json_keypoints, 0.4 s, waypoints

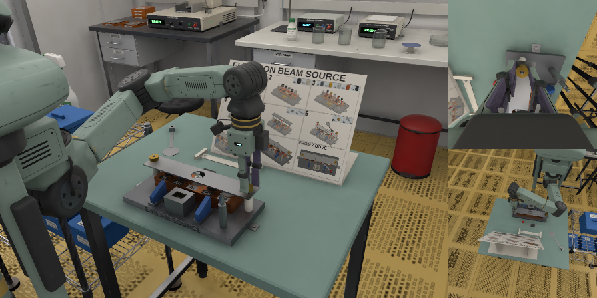R 531 -285 101, 0 0 -100, -100 -8 0, 24. Base. Camera -97 -651 595, 72 49 -49, 54 -84 -5
{"arm": {"points": [531.2, -285.0, 220.6, 552.9, -283.4, 100.6, 509.3, -287.0, 100.6]}, "base": [0.0, 0.0, 0.000]}

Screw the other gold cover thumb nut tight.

{"arm": {"points": [530.3, -284.8, 220.9, 559.5, -282.7, 100.9, 501.0, -287.4, 101.0]}, "base": [-0.3, -0.3, 0.000]}
